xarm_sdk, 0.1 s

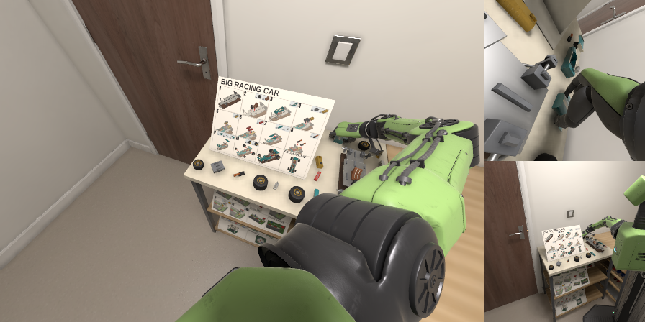R 296 -760 14, 20 -46 -87, 92 40 0, 31, tips 15 15 124, 15 79 125, 6 44 74, -10 40 66. Base. Head -38 52. Camera 109 -47 600, 49 -38 -79, -61 -79 0
arm.set_servo_cartesian([296.0, -759.8, 14.5, 179.7, 29.9, 113.5])
arm.set_gripper_position(273)
arm.move_thumb(15.2, 15.2, 124.0)
arm.move_index(15.5, 78.7, 125.0)
arm.move_middle(6.1, 43.5, 73.9)
arm.move_ring(-10.0, 40.1, 66.1)
base.move(0.0, 0.0, 0.0)
head.move(-37.9, 52.1)

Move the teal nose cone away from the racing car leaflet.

arm.set_servo_cartesian([296.0, -759.7, 14.3, 179.7, 29.9, 113.5])
arm.set_gripper_position(215)
arm.move_thumb(15.2, 20.0, 124.0)
arm.move_index(15.5, 74.8, 125.0)
arm.move_middle(6.1, 43.3, 73.6)
arm.move_ring(-10.0, 40.1, 66.2)
